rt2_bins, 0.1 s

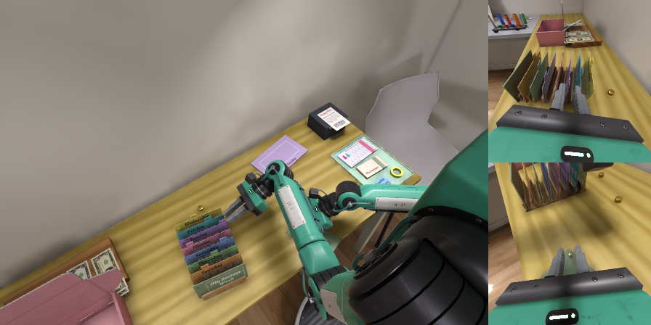R 406 67 38, 34 69 -64, 90 -44 0, 22. L 533 232 112, 13 89 -45, 96 -23 -18, 18. Base. Camera 113 421 983, 51 -32 -80, -60 -80 -6

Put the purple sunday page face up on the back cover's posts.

0 132 123 133 126 124 133 204 128 128 128 128 128 128 213 128 128 128
